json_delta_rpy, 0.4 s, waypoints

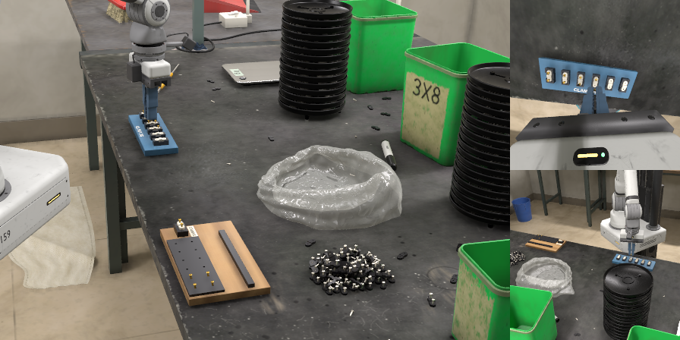R 259 365 823, 0 -1 -100, 76 -66 0, 4. Camera 919 -1003 1385, -27 87 -42, 95 31 3

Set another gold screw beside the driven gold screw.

{"arm": {"position": {"x": 0.0, "y": 0.8, "z": -11.1}, "rotation": {"roll": 0.4, "pitch": -0.3, "yaw": -0.5}, "grip": 0.00}}
